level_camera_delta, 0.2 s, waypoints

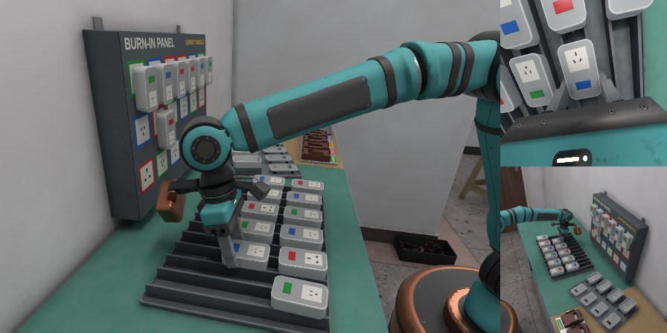R -12 388 492, 25 97 -5, -19 0 -98, 53. Camera 437, 2 39 92, 100 -4 0

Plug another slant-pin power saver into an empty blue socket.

R500498500500500500494
